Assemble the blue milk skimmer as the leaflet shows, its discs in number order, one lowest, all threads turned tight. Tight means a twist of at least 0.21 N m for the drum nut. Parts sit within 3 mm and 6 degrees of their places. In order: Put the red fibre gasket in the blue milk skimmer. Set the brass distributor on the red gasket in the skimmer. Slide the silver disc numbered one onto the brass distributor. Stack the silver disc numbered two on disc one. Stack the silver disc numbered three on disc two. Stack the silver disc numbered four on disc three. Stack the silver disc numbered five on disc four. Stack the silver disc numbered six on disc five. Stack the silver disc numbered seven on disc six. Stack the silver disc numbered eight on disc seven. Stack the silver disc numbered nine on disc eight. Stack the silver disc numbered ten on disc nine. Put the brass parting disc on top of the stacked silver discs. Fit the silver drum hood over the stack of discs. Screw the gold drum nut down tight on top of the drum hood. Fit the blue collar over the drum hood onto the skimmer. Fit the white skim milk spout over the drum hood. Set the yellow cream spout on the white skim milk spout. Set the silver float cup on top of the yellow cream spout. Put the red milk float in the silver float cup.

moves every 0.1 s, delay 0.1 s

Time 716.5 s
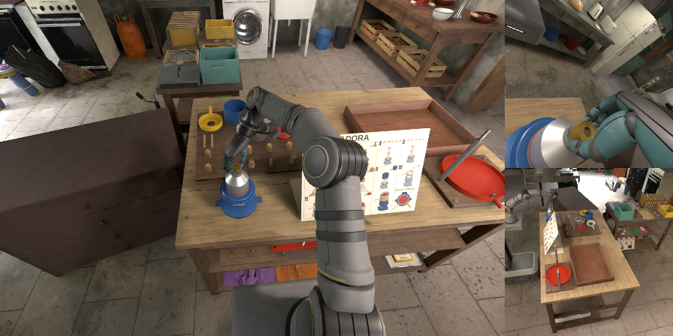C549 R485636369500600500423500436022t513522604i518557605m503557605e533575318 E494549

R500499500500560500500t501519494i500488497
R500499500500564500500t500514496i500491498m501495499
R501499500500565500500t501517495m500494498
R501499501500565500500t501519495i498490497
R501499501500565500500t502521493i498489496m500493497
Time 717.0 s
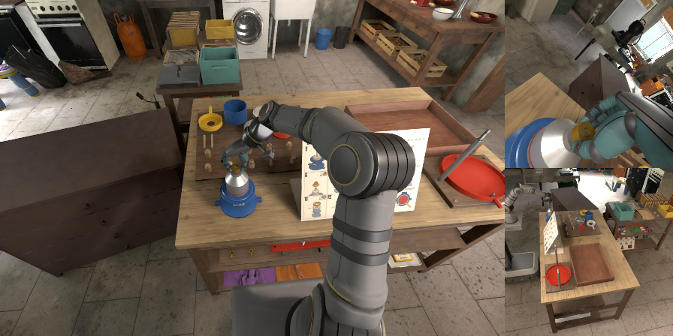C549 R485636368500600500401500514022t513522604i519556605m504556605e538560303 E494549

R502499501501562500500
R502499501501557500500
R502499501501551500500t501519494
R502499501501547500500t501516495i500489497
R502499501501544500500t500518494i500487496m500491497
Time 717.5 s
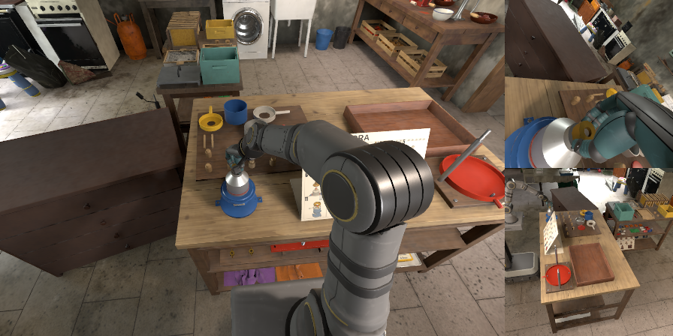C549 R485636368501600499442501582021t513523604i518557605m503557605e530550287 E494549

R502499501501543500500
R502499501500546500500
R502499502500552500500m501491497
R503499502501558499500
R503498502501563498500e455516503
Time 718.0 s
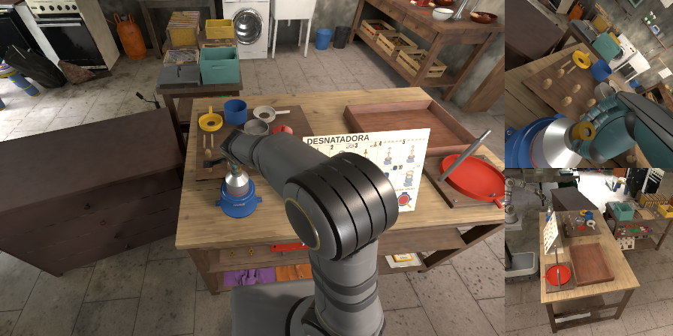C549 R485636368499600498504502600021t513523604i519557605m503557605e519550281 E494549

R503498501501565498500
R503498501501566498500
R503499500501555498500
R502499499500535499500
hold
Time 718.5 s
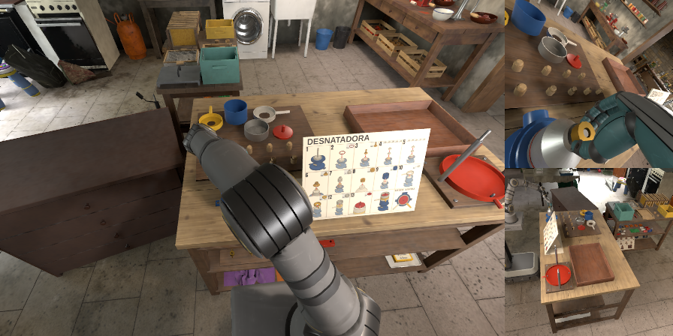C549 R485636369500600500578500563021t513522604i519556605m504556605e502559285 E494549

hold
hold
hold
Rt501510498i499495499m500496499
Rt500499500i500499500m500499500
Ri500501500m500501500
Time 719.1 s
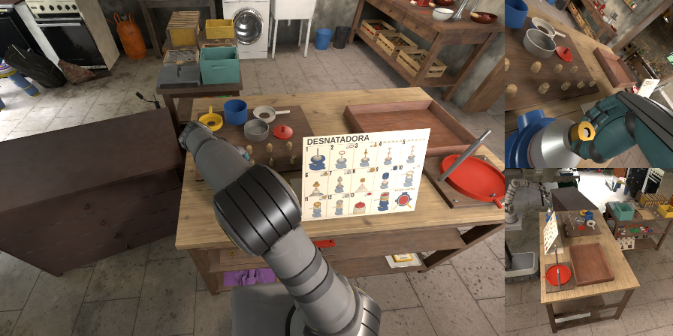C549 R485636368500600500583500556022t513522604i519556605m504556605e499561286 E494549

Rt499499500i500501500m500502500
Rt499499500i500502500m500503500
Rt499498500i500502500m500503500
Rt499495500i499506500m500505500
Rt500496500
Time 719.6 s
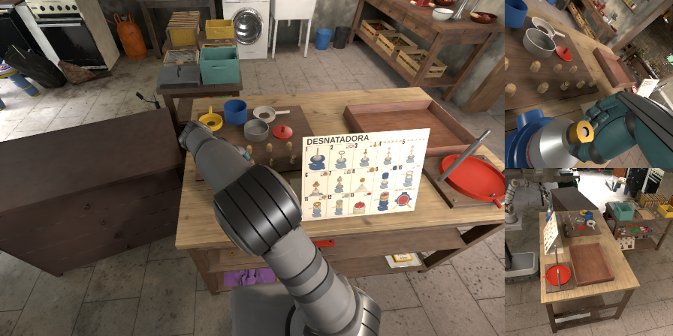C549 R485636368500600500583500556029t513518605i519559605m504560605e499561286 E494549

Rt500498500i499503500
hold
R501499501500489500500
R502499501500470500500
R502499501500451500500
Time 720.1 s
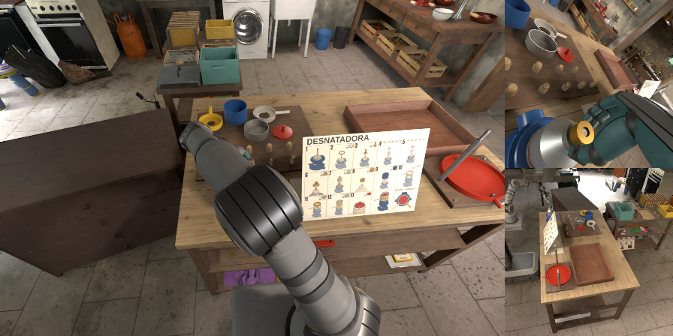C549 R485636369500600500580500561035t513515605i518564605m504563605e499561286 E494549

R502500500500440500500
R501500499500437500500
R500500499500437500500
R500499499500440501500
R501499500500447501500
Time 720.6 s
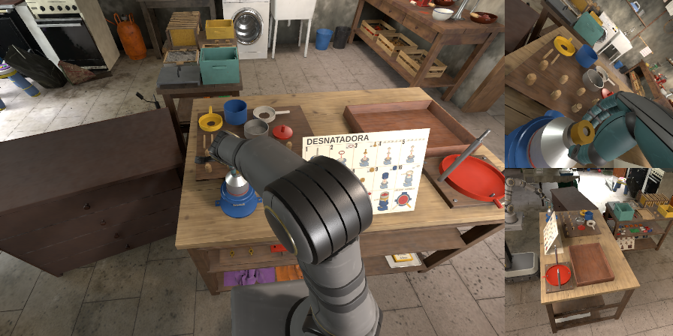C549 R485636368501600499510501599035t513515605i518563605m504563605e513552281 E494549

R502498501501453501500
R502498502501456501500
R502498502501456501500
R501498502500455501500
R500498502500451502500
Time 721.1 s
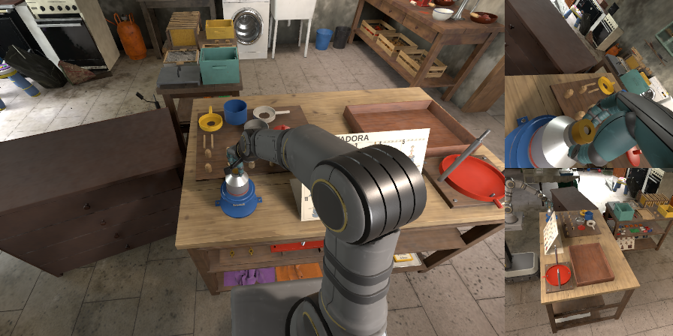C549 R485636368502600500446501584035t513515605i518563605m504563605e526550284 E494549

R499498502500444502500
R499498502499439502500
R499498501499436502500
R500498501499435502500
R501499501499434502500
